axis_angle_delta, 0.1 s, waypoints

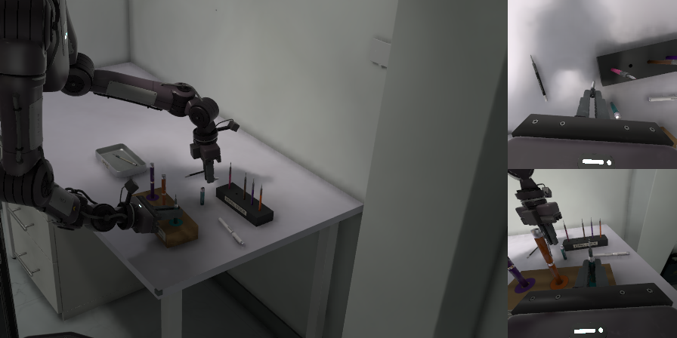R 374 30 75, 92 33 -21, 34 -94 0, 9. L 494 229 56, 10 1 -99, 15 -99 1, 9. Base. Camera 204 -1386 998, 22 85 -48, 97 -22 6

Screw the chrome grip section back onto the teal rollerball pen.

right position: -0.1 0.0 0.1; rotation: 0.83 0.50 -0.25 1.0; gripper: 0.0
left position: 0.0 -0.1 2.3; rotation: 0.51 0.16 0.84 1.0; gripper: 0.0
base: 0.0 0.0 0.0
